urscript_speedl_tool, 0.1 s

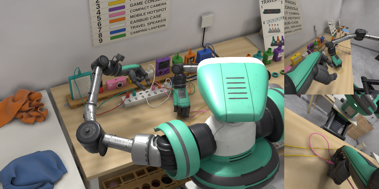R 204 1326 1319, 0 100 0, 15 0 -99, 1, tips 18 35 106, 18 59 107, 7 44 70, -10 40 62, -20 39 55. L 21 1097 1266, 63 68 -38, -52 0 -86, 11, tips 15 -28 125, 15 -65 125, 6 -43 74, -10 -40 66, -21 -39 60. Base. Camera 1324, 0 67 74, 100 -1 0

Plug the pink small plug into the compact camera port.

speedl(in_tool([0.000, -0.001, -0.089, 0.00, 0.01, 0.04]), a=5) # right
rq_move(255) # right
set_thumb([0.000, 0.000, 0.000]) # right
set_index([0.000, 0.000, 0.000]) # right
set_middle([0.000, 0.000, -0.020]) # right
set_ring([0.001, -0.001, -0.019]) # right
set_little([0.000, 0.000, 0.000]) # right
speedl(in_tool([0.004, -0.005, 0.001, 0.00, 0.00, 0.00]), a=5) # left
rq_move(225) # left
set_thumb([0.000, 0.000, 0.000]) # left
set_index([0.000, 0.000, 0.000]) # left
set_middle([0.000, 0.000, 0.000]) # left
set_ring([0.000, 0.000, 0.000]) # left
set_little([0.000, 0.000, 0.000]) # left
set_base([0.000, 0.000, 0.00])
